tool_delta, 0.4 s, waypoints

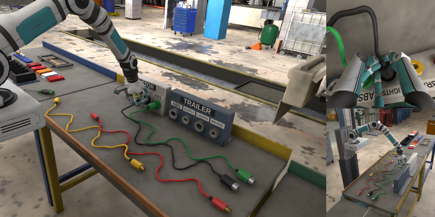R -93 582 1181, 20 96 21, 42 -28 86, 36, tips 0 -15 144, 18 -8 145, 23 25 145, -23 17 144, -5 -6 138. Base. Camera 1493, 3 46 89, 100 -7 0

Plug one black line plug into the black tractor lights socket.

R502496500498500500485t500522485i465514472m474471476r527478478l519512483 B501500500
